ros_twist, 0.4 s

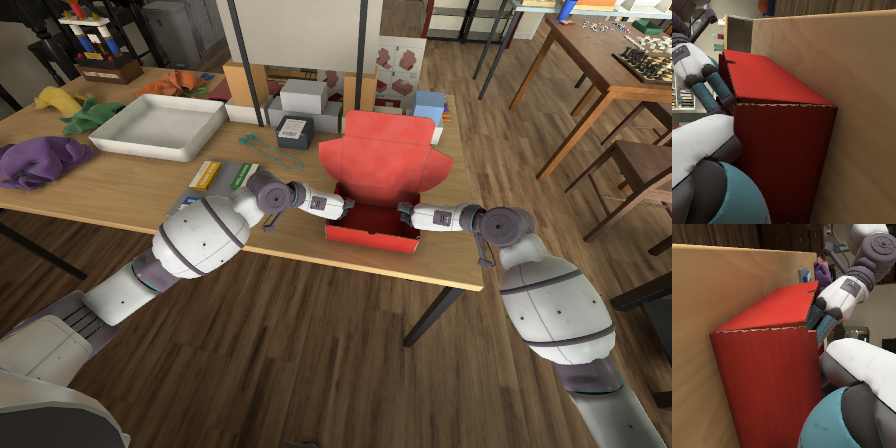R 718 -116 48, 75 17 -64, -15 99 9, 21, tips 22 41 152, 30 84 155, 6 81 154. L 719 127 30, 75 -7 -65, 11 99 2, 9, tips 21 -45 152, 29 -74 153, 6 -74 153. Base. Camera 189 15 630, 60 12 -79, 20 -98 0

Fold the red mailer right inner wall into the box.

right_twist: {linear: {x: 0.001, y: -0.003, z: -0.016}, angular: {x: 0.06, y: -0.04, z: 0.02}}
right_gripper: {position: 0.002}
right_thumb: {thumb_x: 0.001, thumb_y: 0.014, thumb_z: -0.004}
right_index: {index_x: -0.001, index_y: -0.008, index_z: -0.002}
right_middle: {middle_x: 0.000, middle_y: -0.005, middle_z: -0.003}
left_twist: {linear: {x: 0.000, y: 0.000, z: 0.000}, angular: {x: 0.00, y: 0.00, z: 0.00}}
left_gripper: {position: 0.007}
left_thumb: {thumb_x: 0.000, thumb_y: 0.000, thumb_z: 0.000}
left_index: {index_x: 0.000, index_y: 0.000, index_z: 0.000}
left_middle: {middle_x: 0.000, middle_y: 0.000, middle_z: 0.000}
cmd_vel: {linear: {x: 0.000, y: 0.000}, angular: {z: 0.000}}
